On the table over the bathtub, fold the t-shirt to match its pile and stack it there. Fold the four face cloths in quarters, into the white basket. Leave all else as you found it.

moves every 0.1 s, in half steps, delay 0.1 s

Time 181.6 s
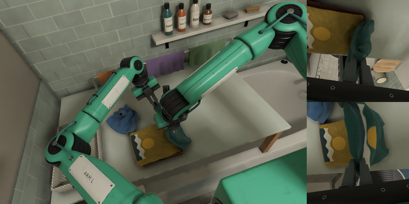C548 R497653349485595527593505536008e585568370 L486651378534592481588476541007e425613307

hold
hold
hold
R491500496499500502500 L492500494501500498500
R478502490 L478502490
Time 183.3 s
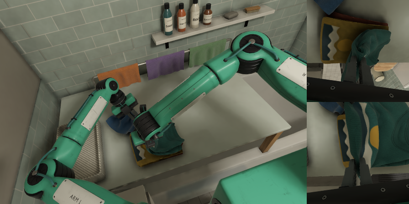C548 R472669340482595527593507537008e561584360 L461667370544589485584466543007e415621286

R475542487499500502500e474546486 L477542487503500495500
R477544487e483566494 L479542488503498495500
R480544491e486574496 L481544489503498495500
R484544492501500503500e489570495 L483544490502498496500
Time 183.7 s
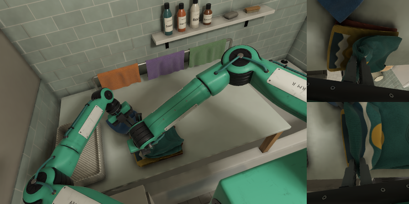C548 R466679338482595526593508537008e557596358 L456677367547587487582462543007e414624282

R488536492e492554494 L488536492502498496500e501510498
R494522495499500502500e494534495 L494522495e502510496
R499510497 L497508497
hold
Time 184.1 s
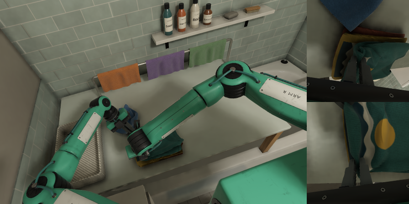C548 R463686337481595526593508537008e555603357 L453684366550586488580460544007e414626280

L503498499
hold
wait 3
L504496500
hold
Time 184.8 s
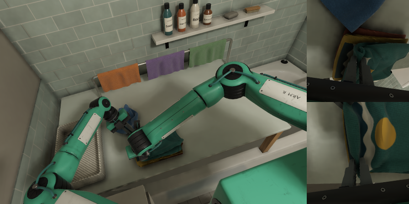C548 R463686337481595526592509537008e555603357 L453684366549586488580460544007e414626281

hold
hold
R501498498500500500516
hold
hold
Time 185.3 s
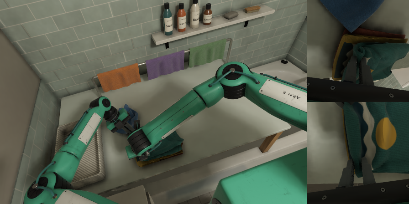C548 R463686337481595526592508537024e555603357 L453684366549586488580460544007e414626281

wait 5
R503488499501498503500 L502500496504498495500
R501476498499498506500 L499502497507496490500
R502466496497498507500 L497504497509494484500
R502462496496496509500 L497506497513494482500
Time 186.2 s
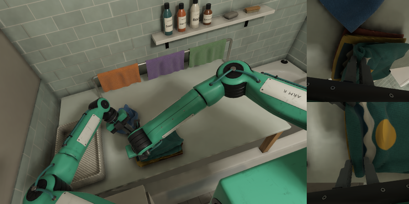C548 R463683336478594525592511538024e557601359 L452685366554584492578454544007e413628278

R504460500495494506500 L495508496514494480500
R506460501495492502503 L495508496514492480500
R516462503494492499500 L497506497513492482500
R524466505493492497500 L499506497512494483500
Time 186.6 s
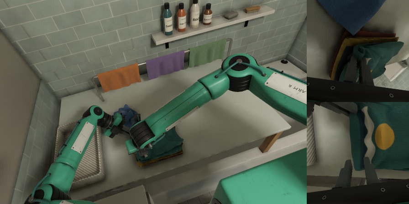C548 R464674337474595519589516542027e562598363 L451687366567574504566438542007e412631271

R531472510494492495500 L499506497510496487500
R533476509496494494500 L499504497510496487500
R535480510495494496500 L499502497509496489500
R536484508495494496503 L499504497509496491500
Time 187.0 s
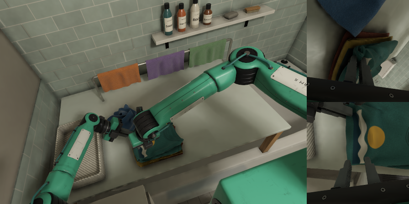C548 R470670339476596515588514546027e568595367 L450689365573567510559430539007e412634267

R530488507497496497500 L501502498506498492500
R522492506499496497500 L503500497505498494500
R513496501498498499500
hold
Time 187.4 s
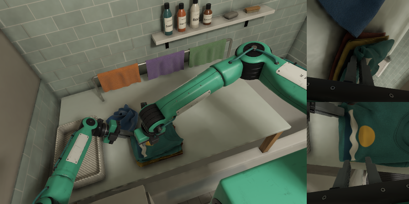C548 R475668340478597512586514549030e572594369 L450689365577563515555425537007e412635265

R503498499
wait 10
L503498499500500500513
hold
hold
hold
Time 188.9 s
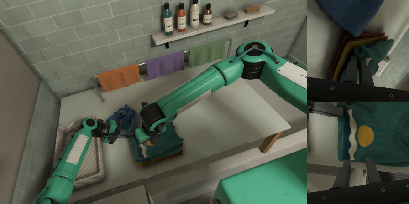C548 R475668340478597512586514548030e572594370 L450689365577563514555425537015e412635266

hold
L503498499500500500497
L503498499500500500490
hold
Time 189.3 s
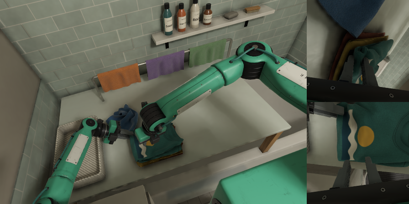C548 R475668340478597512586514548030e572594370 L450689365577563514554425537010e412635266

L501498498500500500509
hold
L503498497
hold
hold
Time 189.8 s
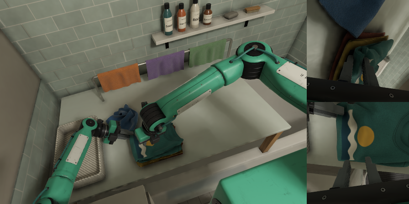C548 R475668340478597512586514548030e572594370 L450689365577562514554425537019e412635266

hold
R518496504502492496500 L496494498
R533492511502484492500 L490488498
R546488519503476488500 L485484495e497488503
R557488524502470486500 L481482493
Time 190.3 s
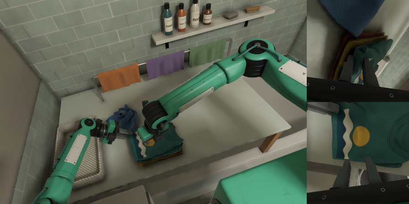C548 R481666343482598511581509558030e576592372 L448688365577562514554425537019e412634265

R559490525503468484500 L483478494
R555492523503468484500 L491478496499500502500
R550494525501466487500 L496478498497494507500
R548496524500466491500 L501476498493488515503
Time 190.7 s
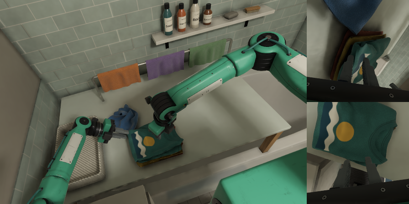C548 R493665348490599509565500576030e584590375 L445684364575564515555426539019e411631264

R548498524498466495500 L503474497493486521500
R546498525498464495500 L503474497492486523500
R543498526499464493500 L503474497491484520500
R542498528499464493500 L503472497491484520504
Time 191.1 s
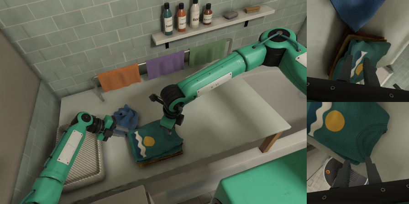C548 R503665355493600505539498592030e594590379 L445678364561577519561440551026e408625261

R540498527498464495500 L503472495491484520500
R540498527498464495500 L505470494491484520500
R538498528499464493500 L509468495491486520500
R533498528499466493500 L508468493491486520503
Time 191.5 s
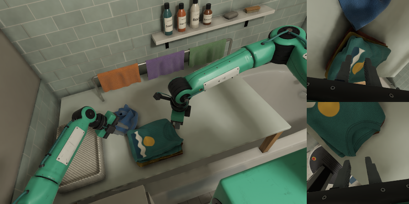C548 R510665360496600502516499599030e602591381 L446672363548586520563451561026e407621260

R531498528498466495500 L508470493491484520500
R530498527498466495500 L508470493493486521500
R523498522500472496500 L510474493494490517500
R515498516499480497500 L508480497495492511500
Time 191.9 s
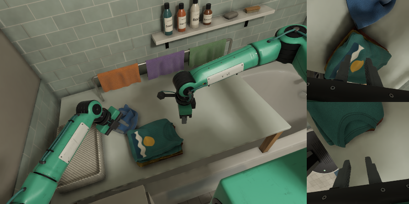C548 R516665366499600500492500600030e607591382 L447667362533592519562464570029e407617260

L503488497
L503496497499498502500
hold
hold
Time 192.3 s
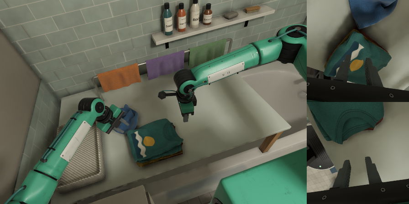C548 R516665367500600500487500599030e607591382 L447666361530594519561466572029e407617261

hold
hold
L504498495497494501507e499492506
Re498496499 L506498492496486505518
L509498489493478506500
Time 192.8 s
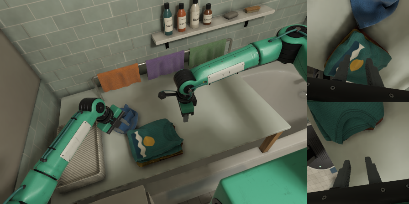C548 R516665367500600500488500599030e607591382 L448666361527594519556469577047e406615261

L511502485490472507511
L511506485490468508500
L513508486491468509510
L513510486491470509500
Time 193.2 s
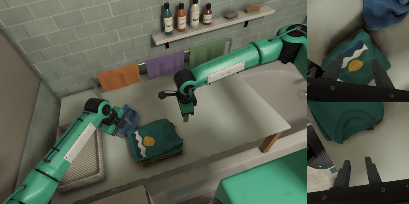C548 R516665367500600500487500599030e607591382 L449667358518597517540476588068e406615261

L511512485490470508511
L511512485490470508500
L511514485490470508511
L510516487490468508500
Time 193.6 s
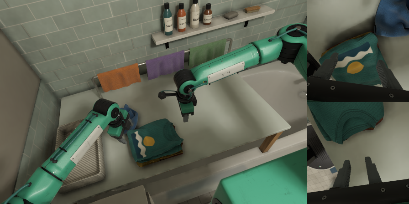C548 R516665367500600500487500599030e607591382 L451670355509599513520485597090e407616263

L510518487490468508511
L510518487490470508500
L510520487490470507504
L510524487491470505500
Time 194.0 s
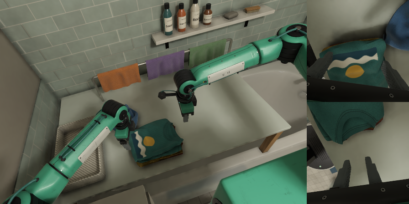C548 R516665367500600500487500599030e607591382 L453675353501600507497493600105e408618267

L510530487493468501503
L510536487494466499500
L508540488494468499500
L507534490494476499500
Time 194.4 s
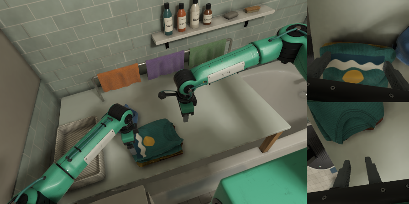C548 R516665367500600500487500599030e607591382 L454683350500600502473498596108e409621269

L507522494496484500500
L505510498498492499500
L503502497
hold
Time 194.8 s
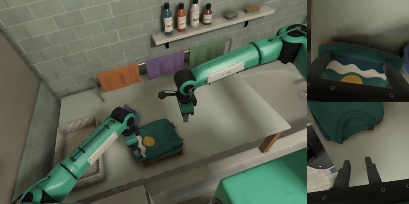C548 R516665367500600500487500599030e607591382 L455687350500600500466500594108e409623269

hold
hold
L503500499
L503504499
L501508498
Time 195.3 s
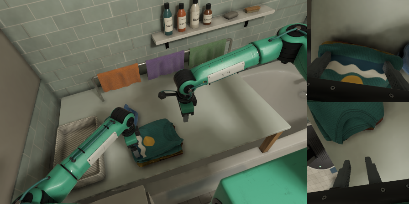C548 R516665367500600500487500599030e607591382 L455687350500600500466500594108e409623269

L501510498
L503510499
L503508499
L503508499
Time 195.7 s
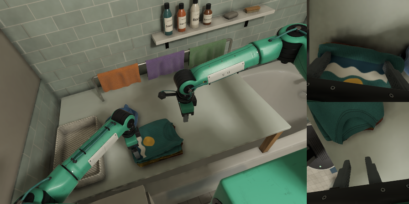C548 R516665367500600500487500599030e607591382 L455690350500600500466500594108e410624269

L503510499
L503510499
L503510499
L503512499e501500507
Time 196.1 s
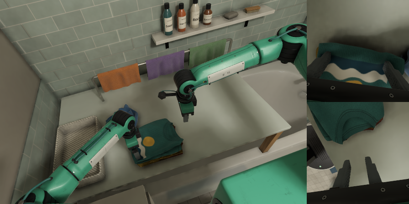C548 R516665367500600500487500599030e607591382 L455692350500600500466500594108e410625269

L503498499500500500500e501502503
hold
hold
hold
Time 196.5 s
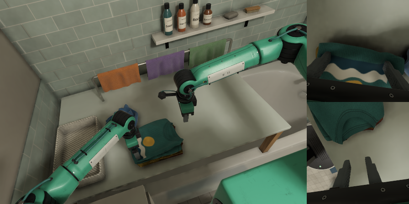C548 R516665367500600500487500599030e607591382 L455691350500600500466500594108e410625269

hold
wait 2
R509498504500500500503 L503480499
R518498513500500500507 L504456500500500500495
R528498526504496502500 L506432507501496503500
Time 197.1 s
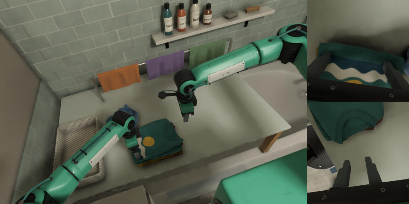C548 R517665368500600500488500599038e609591383 L455689350500600500466500594108e409623269

R534498540508492502503 L510420518505494504480
R535498553512488503500 L517422534511492505500
R529500562516484503504 L521434554515488507488
R523500565516484503500 L526450569515488507500
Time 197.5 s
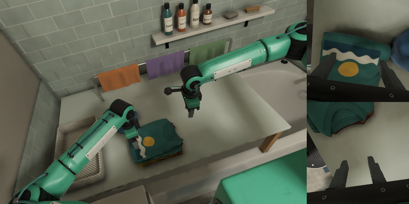C548 R524665378498600506481493598045e617589383 L457673356497600506461493592078e410620275

R519498564514486502500 L528462574513490506495
R514498551510490502500 L525474560510492507500
R510498535508494502500 L518484541506494505500e516496542
R506498516 L511492520504498502500
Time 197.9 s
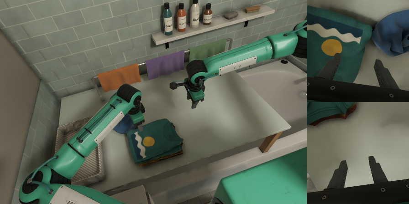C548 R527665391495599516471484594044e621589384 L463666371492599514455484588070e414620286

R503496503502498501500
hold
hold
B501499500
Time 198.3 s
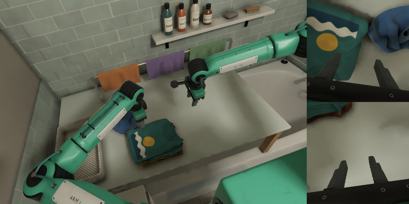C548 R527665392495599516470483594044e622589384 L463665371492599515455483588070e415619287

B505492500
B512481500
B521468500
B527459500
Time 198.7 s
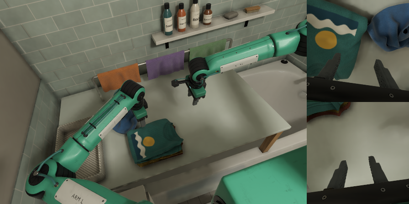C548 R531665396495598517470482594044e628589391 L466665375492599515455483588070e421620294

B529455500
B528457500
B523464500
B515476500
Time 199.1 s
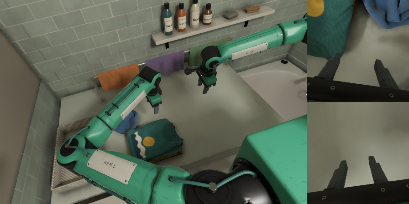C548 R548665416494599516471483594044e641589407 L483666396492599514455483588070e434619310

B507489500
R495496491
hold
hold
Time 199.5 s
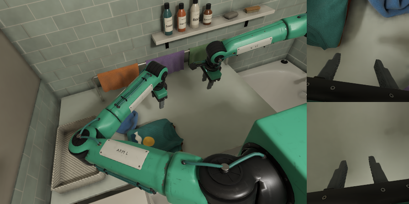C548 R549665417494598516470483594044e643589410 L485665397492599515455483588070e436619313

hold
hold
hold
hold
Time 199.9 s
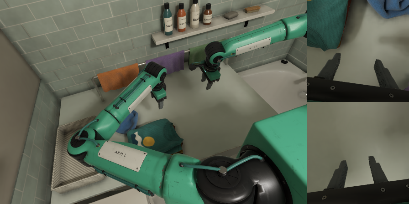C548 R549665418495599516471483594044e643589410 L485666398492599515455483588070e436620313

hold
R496480509502500501500 L500478509502502501497
R490462522505500503500 L500458524506504501492
R484444535506500505500 L499438541508506502500
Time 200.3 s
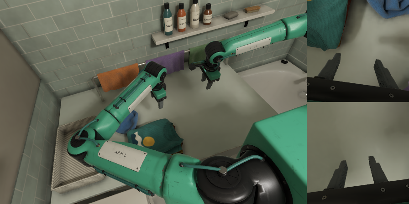C548 R548663419494598517471482594044e643587409 L484663399492598516456482588062e437618314

R480432544508500506500 L496426551510508502494
R474428552508500506500 L495422559511510501500
R471432557510500507500 L494426566513512501494
R469442563510502507500 L493436574513512501500
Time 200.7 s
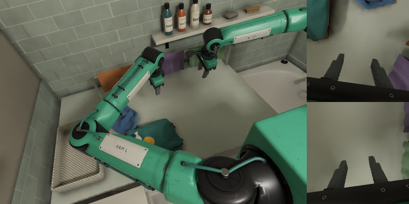C548 R543649430490597523472475593044e640582408 L483648411493597523462476589050e439613321

R467450571512502508500 L491446582514510502495
R462466577514500508500 L490464588517508501500e526484545
R462482584514500508500 L491480592517508501500
R462494584515500511500 L489492596517504501500
